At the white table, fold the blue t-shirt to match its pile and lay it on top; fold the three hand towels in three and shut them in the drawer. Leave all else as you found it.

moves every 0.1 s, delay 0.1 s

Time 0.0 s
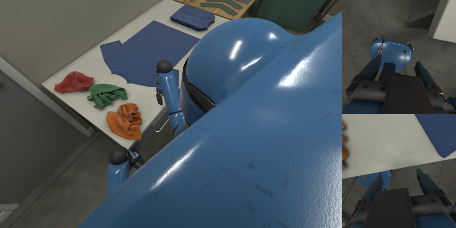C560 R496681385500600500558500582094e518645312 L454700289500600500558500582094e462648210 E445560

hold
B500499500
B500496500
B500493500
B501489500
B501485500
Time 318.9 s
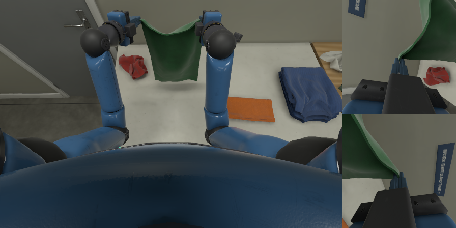C569 R534598389494538592499407538004e550639288 L472598389536534587501593463003e452640288 E500569

R503500500 B509465501
B512454501
B514447501
B515445502
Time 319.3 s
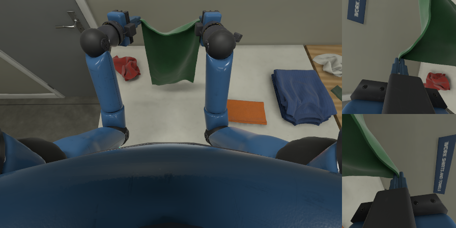C569 R534598389494538592499407538004e549639288 L472598389536534587500593463003e451640288 E500569

B514448502
B512455502
L493500498500501499500 B509466501
B505479501
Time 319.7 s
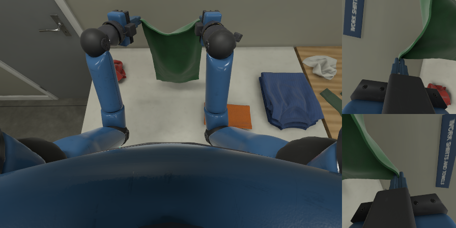C569 R533598389494538592500407538004e547639287 L472598389536535586500593463003e448640287 E500569

hold
hold
hold
hold
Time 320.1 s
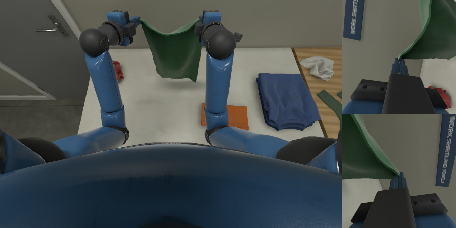C569 R534598389494538592499407538004e550639288 L472598389537534586500593463003e451640288 E500569

hold
hold
hold
hold
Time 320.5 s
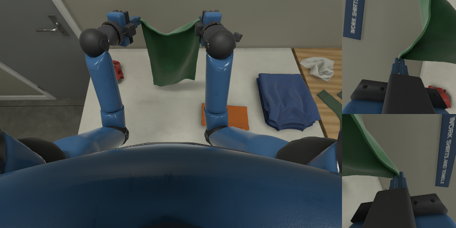C569 R533598389494538592500407538004e548639288 L472598389537535586500593463003e449640287 E500569

hold
hold
hold
hold
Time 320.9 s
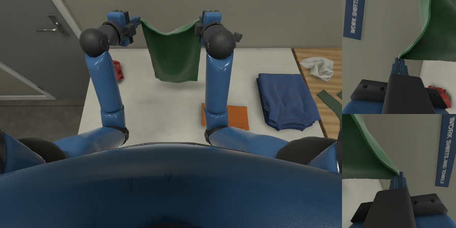C569 R534598389494538592499407538004e549639288 L472598389537534586500593463003e451640288 E500569

hold
hold
hold
hold
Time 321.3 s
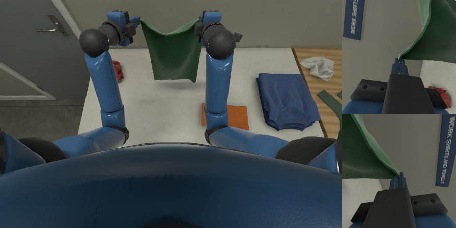C569 R534598389494538592500407538004e549639288 L472598389537535586500593463003e450640287 E500569

hold
hold
hold
hold
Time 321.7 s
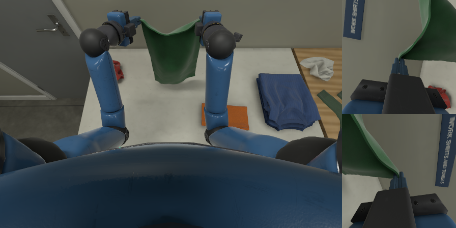C569 R534598389494538592499407538004e549639288 L472598389537534586500593463003e450640287 E500569

hold
hold
hold
hold
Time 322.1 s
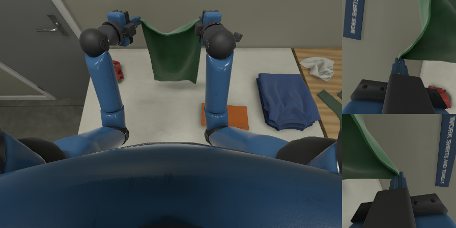C569 R534598389494538592499407538004e549639288 L472598389537534586500593463003e450640287 E500569

hold
hold
hold
hold
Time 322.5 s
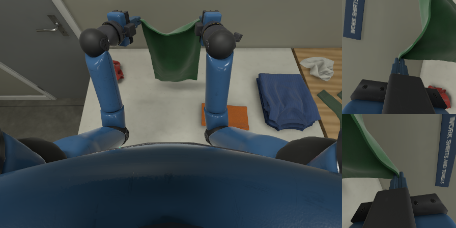C569 R534598389494538592499407538004e549639288 L472598389537534586500593463003e450640287 E500569

hold
hold
hold
hold
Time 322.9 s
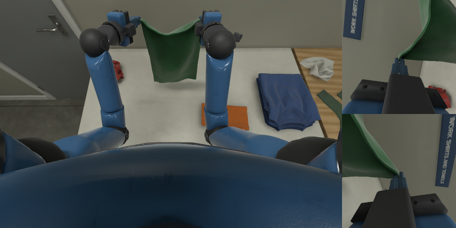C569 R534598389494538592499407538004e549639288 L472598389537534586500593463003e450640287 E500569

hold
hold
hold
hold
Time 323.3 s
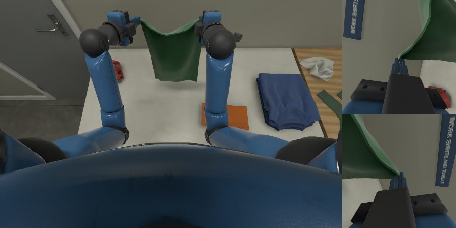C569 R534598389494538592499407538004e549639288 L472598389537534586500593463003e450640287 E500569

hold
hold
hold
hold
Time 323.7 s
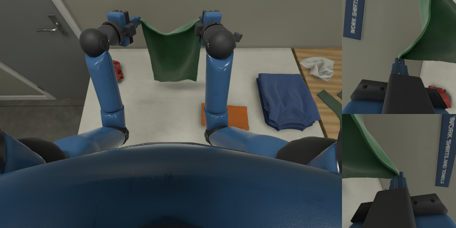C569 R534598389494538592499407538004e549639288 L472598389537534586500593463003e450640287 E500569

hold
hold
hold
hold
